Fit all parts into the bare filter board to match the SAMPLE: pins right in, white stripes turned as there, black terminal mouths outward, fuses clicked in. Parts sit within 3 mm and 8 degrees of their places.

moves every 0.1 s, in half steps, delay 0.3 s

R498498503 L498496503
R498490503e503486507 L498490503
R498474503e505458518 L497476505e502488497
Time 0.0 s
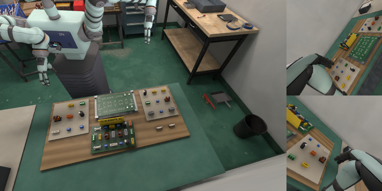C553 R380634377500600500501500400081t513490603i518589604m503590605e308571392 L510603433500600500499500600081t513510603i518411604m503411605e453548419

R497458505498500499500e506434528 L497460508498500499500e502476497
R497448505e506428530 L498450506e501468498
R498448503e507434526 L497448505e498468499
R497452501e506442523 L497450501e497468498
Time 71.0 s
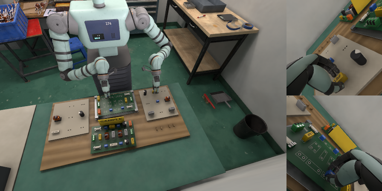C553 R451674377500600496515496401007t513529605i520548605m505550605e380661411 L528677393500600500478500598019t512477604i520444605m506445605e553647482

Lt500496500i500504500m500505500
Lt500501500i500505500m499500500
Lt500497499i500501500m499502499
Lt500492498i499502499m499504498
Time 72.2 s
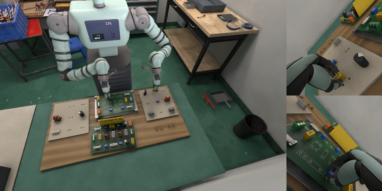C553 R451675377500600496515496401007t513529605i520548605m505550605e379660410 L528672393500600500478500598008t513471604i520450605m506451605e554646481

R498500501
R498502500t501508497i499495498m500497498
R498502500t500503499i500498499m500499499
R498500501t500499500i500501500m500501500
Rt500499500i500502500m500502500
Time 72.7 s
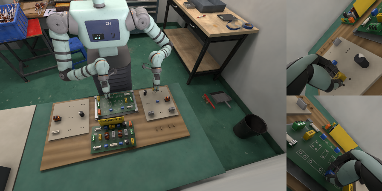C553 R451675377500600496515496401007t513529605i520548605m505550605e378660410 L528671393500600500478500598008t513471604i520450605m506451605e554646481

R498494501t500498500i500502500m500502500
R498484501t500498500i500502500m500503500
R498472501t500496500i500504500m500504500 L498494501
R494464499t500497500i500504500m500502500e514502503 L492482498
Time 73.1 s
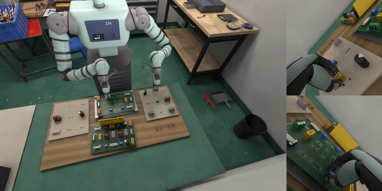C553 R451676377500600496515496401010t513527605i520550605m505551605e378660410 L528671393500600500478500598008t513471604i520450605m506451605e554646481

R486464491e507498497 L482470490
R467478472e478492487 L457462474
R447490453502498500500e445480473 L429462459500502500500
R427496436e418466465 L408474446500504498500
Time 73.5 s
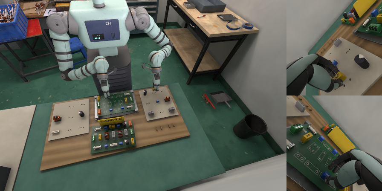C553 R450671377500600496515496401017t513524605i520553605m505555605e380661411 L527670393500600500478500598008t513471604i520450605m506451605e554646480

R412498426500498500500e403456465 L397488439
R409498423500496500500e402450471 L393494438500504500500
R411496422502496499500 L393496438
R411496422 L393496438498504500500
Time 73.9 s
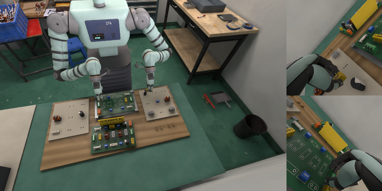C553 R440668367500600497516497401018t513523605i520555605m505554605e370656406 L514664384500600500479500598008t513471604i520450605m506451605e549650461

R411496422500498500500 L395496439
R411498422500496500500 L399498440498502501500
R413504422500496500500 L406502443498504501500
R413510422 L428512457t500489497e461478454
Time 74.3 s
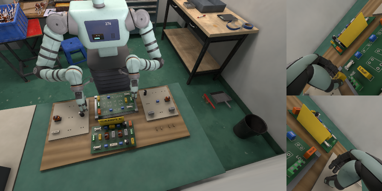C553 R420668349500600499518499402018t513523605i520555605m505554605e350645401 L490663369501600500482500598008t513471604i520450605m506451605e531655439

R415514425500498500500 L453520473e489478467
R427514436 L478522487e504486482
R442514448500498502500t500499500i500501500m500502501 L497520497e509496496
R463512467 L503510503
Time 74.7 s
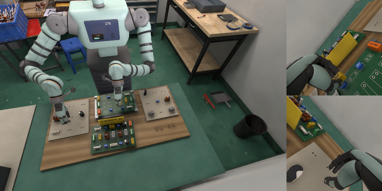C553 R400670331500600499520499402018t513523605i520555605m505554605e338636401 L469665357502600500484500599008t513471604i520450605m506451605e517651425

R481508485 L503502503
R495502497 L501500502
L501502502
L501504502
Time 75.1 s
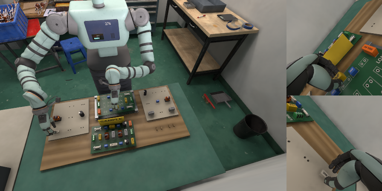C553 R386673318500600500522500402020t513523605i520555605m505556605e336632400 L466669355501600499484501599009t513471605i520450605m506451605e517650423

L501502502
hold
L501498502
hold
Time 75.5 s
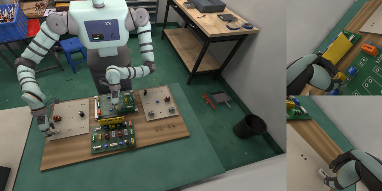C553 R385674318500600500522500402021t513523605i520556605m505556606e336632400 L466670355501600499484501599009t513471605i520450605m506451605e517650423

hold
hold
hold
R503496503 L503496503
R505496503 L505496503
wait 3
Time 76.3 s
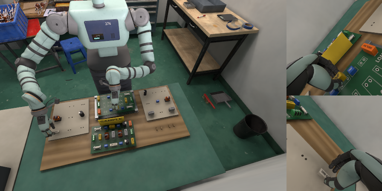C553 R386674318500600500522500402021t513523605i520556605m505556606e336632400 L466671355501600499484501599009t513471605i520450605m506451605e518650423

R501504502 L501500502
R501512502500498500500 L501504502500498500500
R501516502 L501506502
R501516502t500503500i500497500m500496500 L501506502
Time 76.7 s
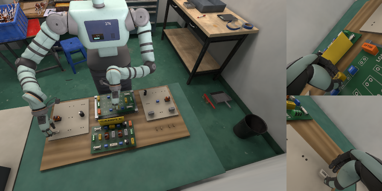C553 R386674318500600500522500402021t513523605i520556605m505556606e336632400 L467671355501600499484501599009t513471605i520450605m506451605e518650424

R501510504t500505500i500495500m500494500 L501504502
R501504504t500505500i500495500 L501504502
R501500502t500505500i500495500m500494500 L501504502
Rt500505500i500495500m500494500 L501502502
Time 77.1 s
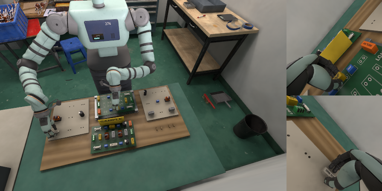C553 R386679318500600500523500403018t513524605i520555605m505554606e337634401 L467672355501600500483501599009t513471605i520450605m506451605e518650424

Rt500500499i500495500m500498500 L501500502
Rt500504498i499498499m500498498
R501498502t501508497i499498498m500497497
R501496502t501513496i499497498m500495497
